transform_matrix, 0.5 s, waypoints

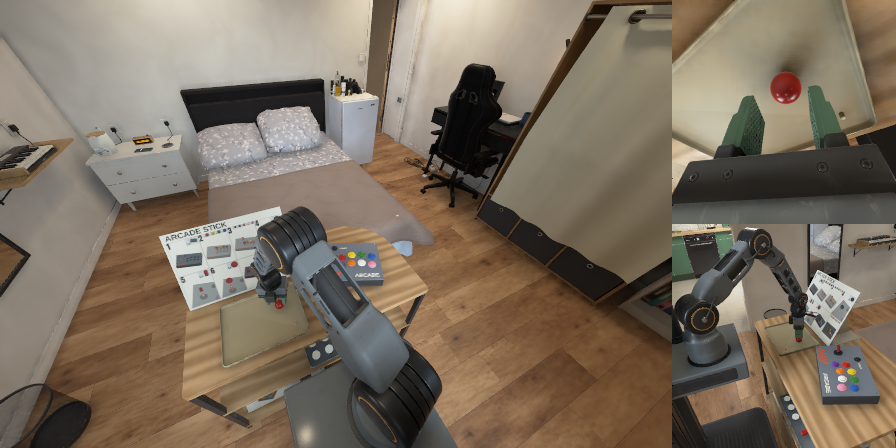R 490 162 61, -1 0 -100, -38 -93 0, 46. Base. Camera 16 133 817, 68 -30 -67, -40 -92 0
matrix: 0.925 -0.379 -0.008 0.490 -0.379 -0.925 -0.002 0.162 -0.007 0.004 -1.000 0.061; gripper: 0.046
base: 0.000 0.000 0.000

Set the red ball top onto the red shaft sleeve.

matrix: 0.925 -0.379 -0.008 0.489 -0.379 -0.925 -0.001 0.160 -0.007 0.004 -1.000 0.028
